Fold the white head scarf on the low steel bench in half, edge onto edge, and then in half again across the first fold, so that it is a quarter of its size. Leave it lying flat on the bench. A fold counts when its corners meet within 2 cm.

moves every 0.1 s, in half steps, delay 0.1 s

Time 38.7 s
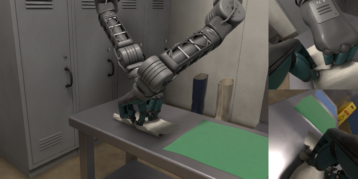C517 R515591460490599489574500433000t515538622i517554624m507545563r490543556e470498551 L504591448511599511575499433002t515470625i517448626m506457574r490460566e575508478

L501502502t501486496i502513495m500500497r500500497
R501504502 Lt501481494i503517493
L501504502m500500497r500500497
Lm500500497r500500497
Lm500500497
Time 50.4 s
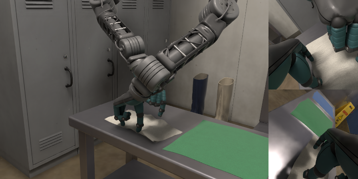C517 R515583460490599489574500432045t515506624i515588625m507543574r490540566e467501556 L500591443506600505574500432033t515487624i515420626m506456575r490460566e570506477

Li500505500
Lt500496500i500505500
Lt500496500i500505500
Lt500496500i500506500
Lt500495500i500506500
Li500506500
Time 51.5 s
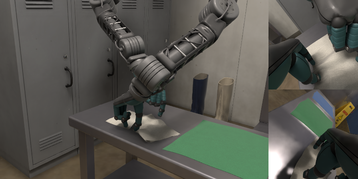C517 R515583460490599489574500432045t515506624i515588625m507543574r490540566e467501556 L500591443505600506574500432015t515476625i515435626m506456575r490460566e570506477

Lt499494500i500507500
Lt499494500i500507500
Lt500494500i501507500
L501504502t500493499i501508499
Lt500492499i501509498
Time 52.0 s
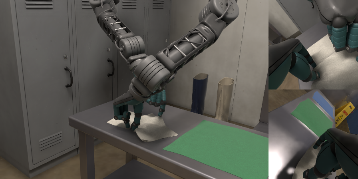C517 R515583460490599489574500432045t515506624i515588625m507543574r490540566e467501556 L499591443505600506574500432005t515470625i516443627m506456575r490460566e570506477

Lt500494499i501510497
Lt501490497i502511496m500500499r500500499
Lt502484495i503516494m500500497r500500497
L501502502t502481494i503517493
Lm500500497r500500497
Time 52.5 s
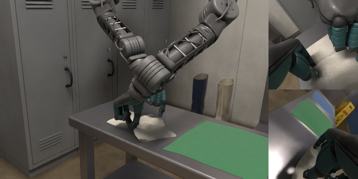C517 R515583460490599489574500432045t515506624i515588625m507543574r490540566e467501556 L499591443506600505574499432000t515466625i518451625m506456572r490460564e569506477

Lt501481493i502517492m500500497r500500497
Lt502479493i503518492m500500497r500500497
Lm500500497r500500497
L501498502m500500497r500499497
L501488502t502479493m500500497
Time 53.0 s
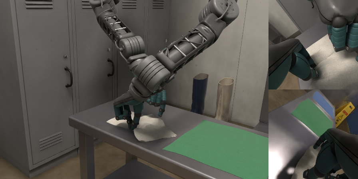C517 R515583460490599489574500432045t515506624i515588625m507543574r490540566e467501556 L500591443506600505574499432000t515466625i517452625m506456567r490459559e570506477

L502478503m500500497r500499498
L504470503m500500497r500499498
L505470504
L505474504m500499498r500499499
L503482505r500499499
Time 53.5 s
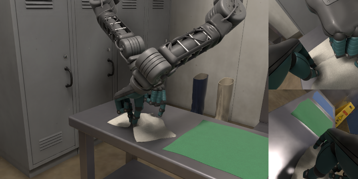C517 R515583460490599489574500432045t515506624i515588625m507543574r490540566e467501556 L500585444506600505574499432000t515466625i517451625m506456564r490458557e577507476

L501490502
hold
L500500500
hold
hold
R499492498t500499500 L499492498
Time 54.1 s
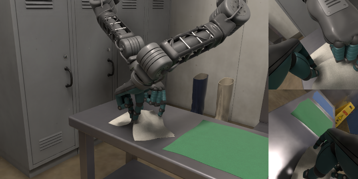C517 R515583460490599489574500432045t515506624i515588625m507543574r490540566e467501556 L501583444506600506574500432000t515466625i517451625m506455563r490457556e578508476

R500484496i500501500 L497482495
R499480494t500499500 L493476492
R499480494t500498500i500502500 L493478492
R500480496 L494478494
R500482496i500502500 L495478496
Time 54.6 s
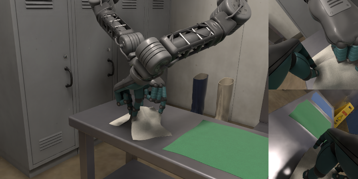C517 R515579459490599489574500432047t515504624i515589626m507543574r490540566e465500555 L500578443506600505574499432000t515466625i517451625m506455563r490457556e579506475

R502482495t500499500 L495478496
R502482495 L497480495
R500488496 L497488495
R499496498
hold
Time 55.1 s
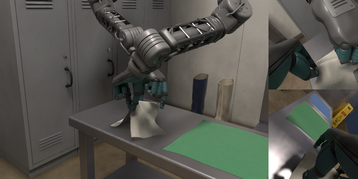C517 R515575458490599489573500432049t515503625i515591626m507543574r490540566e465498555 L499574442506600506574500432000t515466625i517451625m506455563r490457556e578505474

R501500502
hold
hold
hold
R498506497497506502500
R496510493495510503500t500505500i500495500m500500499r500500499
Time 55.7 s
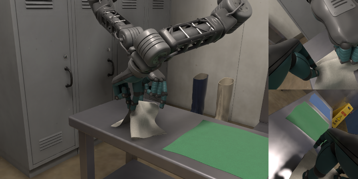C517 R515575458490599489573500432049t515503625i515591626m507543574r490540566e465498555 L499574442506600506574500432000t515466625i517451625m506455563r490457556e578505474

R495514491496512505500t500502500i500498500m499500500r499500500
R494512490496512505500t500504500i500496500m500500499r500500499
R494512490496512505500t500499500i500499500m500500501r500500501
R494512490496512505500t500504500i500495500m500500499r501500500
R497508495497508504500t500499500i500501500m500500501
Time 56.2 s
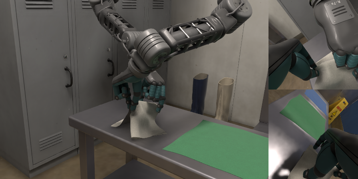C517 R514579456484598487565500424043t515506625i515586626m506543574r490540566e467500555 L499574442506600506574500432000t515466625i517451625m506455563r490457556e578505474

hold
Rt500498500
hold
Rt500504500i500496500
R498500501505500504500
R496500500509500509500t500504500i500496500
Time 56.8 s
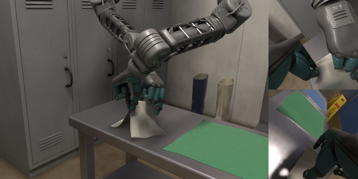C517 R513579455483598486564500423041t515508625i515585626m506543575r491540566e468500554 L499574442506600506574500432000t515466625i517451625m506455563r490457556e578505474

R497500499508500507500t500503500i500496500
Rt500503500i500495500
Rt500503500i500495500
Rt500503500i500495500
Rt500503500i500495500
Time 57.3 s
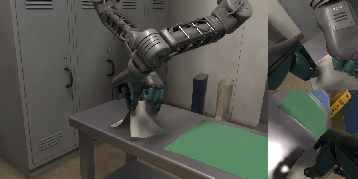C517 R512579456479597491563507423032t515513625i515578626m506543575r491540566e469499553 L499574442506600506574500432000t515466625i517451625m506455563r490457556e578505474

Rt500504500i500495500
Rt500504500i500494500
Rt500504500i500494500
R500500500t500505500i500494500
Rt500505500i500494500
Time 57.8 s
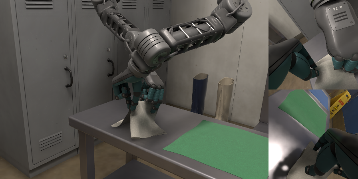C517 R513579456479597491563506423023t515518625i515570626m506543575r491540566e469499553 L499574442506600506574500432000t515466625i517451625m506455563r490457556e578505474

Rt500505500i500494500
Rt500505500i500494500
Rt500505500i500494500
Rt500505500i501494500
Rt500506500i501493500
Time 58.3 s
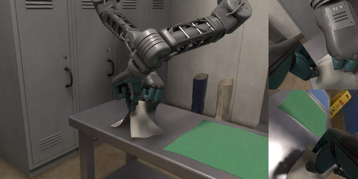C517 R513579455479597491563506423010t515526625i516560626m506543575r491540566e469499553 L499574442506600506574500432000t515466625i517451625m506455563r490457556e578505474

Rt500506500i501493500
Rt500506500i501493500
Rt500506500i501493499
Rt500506500i501493498
Rt500506500
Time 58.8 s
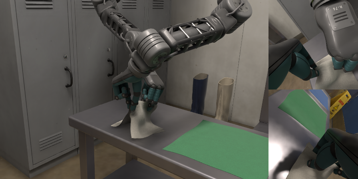C517 R513579455479597491563506423000t515534625i517551625m506543575r491540566e469499553 L499574442506600506574500432000t515466625i517451625m506455563r490457556e578505474

Rt500507499
Rt500508499
Rt500507498m500500499
Rt501513496i502489496m500500497r499500498
Rt502519493i503482493r500500497
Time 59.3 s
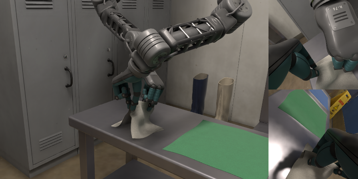C517 R513579455479597491563506423000t515537625i517552626m506543573r490540565e469499553 L499574442506600506574500432000t515466625i517451625m506455563r490457556e578505474

R500496500t502521492i503480491m500500497r500500497 L500496500
R501490502m500500497r500500497 L501490502
R503478501499498498500m500500497r500500497 L503480501
R504466503498496497500m500500497r500500497 L505470502499500498500
R507456501497496495500m500500497r500500497 L510460501498500497500
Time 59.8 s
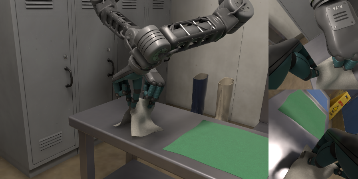C517 R513574456481598490565505424000t516538625i518552626m506543568r490540560e466498553 L500569442506600505574499432000t515466625i517451625m506455563r490457556e581505473

R512450500493494492500m500500497r500501497 L513454502495500496500
R522450495490492487500m500500497 L523454496492498490500
R529456491486492483500m500500497r500501498 L533460489487498484500
R543464478480492477500m500501498r500501499 L543468478482500480500
R551476469477490474500m500501498 L552476471480500477500
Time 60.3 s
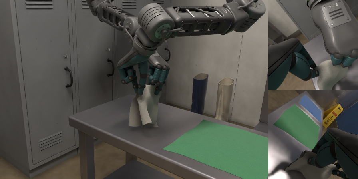C517 R520563453494597478569488428000t516538625i518552626m506544564r490542557e462498555 L506559440516599496573485434000t515466625i517451625m506455563r490457556e589502470

R558484461476492472500m500501499r500502499 L558486464480498477500
R561492457478494473500m500501499 L559492458480498477500
R552498462481496478500 L550498463482500480500
R539500467484498484500 L536500471487500484500
R522500481490500490500 L521502484492500490500
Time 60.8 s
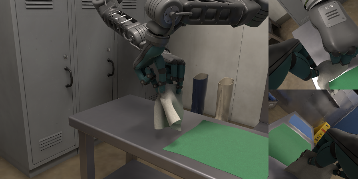C517 R535561442516590460567460437000t516538625i518552626m506545563r490544556e473502553 L521557429535591480569460439000t515466625i517451625m506455563r490457556e595498467

L508500493
hold
hold
hold
hold
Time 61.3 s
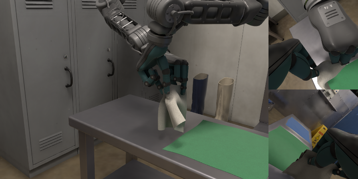C517 R536561442517590459566459437000t516538625i518552626m506545563r490544556e474502553 L522557429536591479568459439000t515466625i517451625m506455563r490457556e595498466

hold
hold
hold
hold
hold
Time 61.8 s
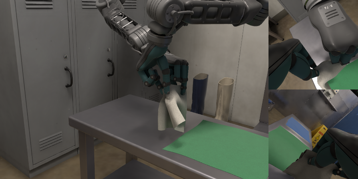C517 R536561442517590460566459437000t516538625i518552626m506545563r490544556e474502553 L522557429536591479568459439000t515466625i517451625m506455563r490457556e595498466

hold
hold
hold
hold
hold
R491512512 L488516511e493500499
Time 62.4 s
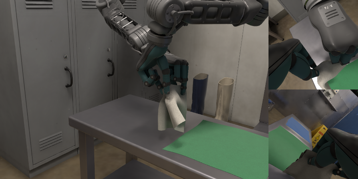C517 R536561442517590460566459437000t516538625i518552626m506545563r490544556e474502553 L522557429536591479568459439000t515466625i517451625m506455563r490457556e595498466

R478524526 L472534524
R460534543 L453544542
R446534555e446518546 L439544555
R435536564e440518556 L429544562
R428538565e444520563 L427542566
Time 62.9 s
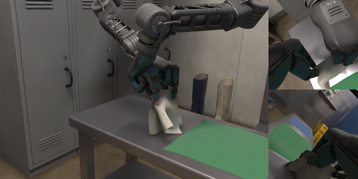C517 R527568451517590459566459437000t516538625i518552626m506545563r490544556e464507563 L511566438536591479568459439000t515466625i517451625m506455563r490457556e586502470

R430544564503500501500 L427546566501500502500
R434550562504500503500 L428552565502500503500
R439550555507500508500 L434554562507500508500
R443552550510498510500 L441554554509500511500
R452546541511498512500 L451550543512500514500
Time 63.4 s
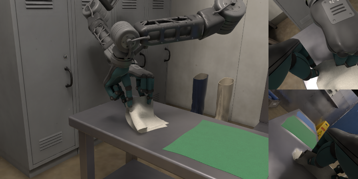C517 R508581468512592464568465436000t516538625i518552626m506545563r490544556e454511577 L491580457532593483570465438000t515466625i517451625m506455563r490457556e571507478

R460540536514500513500 L458544535512500514500
R471528525511500512500 L471532525510500513500
R479520516509500509500e485486494 L482520517506500510500
R490512508 L492510507
L499504503501500502500
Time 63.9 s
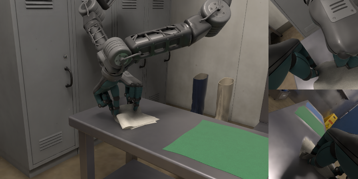C517 R500588475505596471571477433000t515537625i518552626m506545563r490544556e450508578 L484588463523597490573476435000t515466625i517451625m506455563r490457556e566510483

R501502502501500502500
hold
L500502500
hold
L500500500
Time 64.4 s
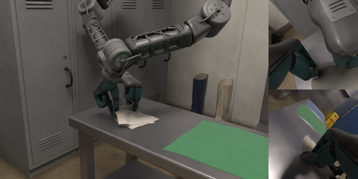C517 R500588475504596472571477433000t515537625i518552626m506545563r490544556e450508578 L484588463523597490573477435000t515466625i517451625m506455563r490457556e566510483

R502500499 L500498500
R503490498 L502488499503500501500
R505476497501500502500 L505474497
R510454494501500506500 L511450491502500503500
R517438490500502512500 L516430487504500507500
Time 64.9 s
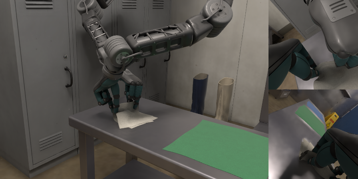C517 R501581474501596472572480433000t515537625i518552626m506545563r490544556e448506577 L485581462521598492573479435000t515466625i517451625m506455563r490457556e569510481

R524428485495504519500 L523414480507500508500
R529428482491504525500 L531406478509500509500
R529428477485504531500 L533404477510500510500
R528432476483504535500 L533406477510500510500
R524442477482504533500 L529412477509500509500e538478474
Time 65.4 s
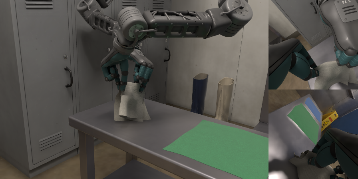C517 R507565469479591464573490432000t515537625i518552626m506545563r490544556e451508577 L492559457512599499574490434000t515466625i517451625m506455563r490457556e582507474

R520448478482504533500 L526420481508500507500
R513458479479504532500 L521428484508500507500
R510466481479502532500 L517438486506500506500
R506478483478502530500 L515452490505500504500
R502486483477500529500 L510462492504500503500
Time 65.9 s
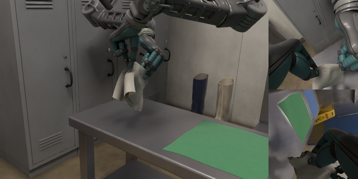C517 R509554463454573450572498431000t515537625i518552626m506545563r490544556e457511573 L497541453507600504575498434000t515466625i517451625m506455563r490457556e589503470

R498494485478500526500 L508472493504500503500
R495498487480500522500 L504480495
R494502490484500516500t501515495i501487495m500499503r500499502 L502490499
R496506493488500511500t500505498i499498498m500498507r500497506
R498506497t500487499i497517499m500499506r500498506
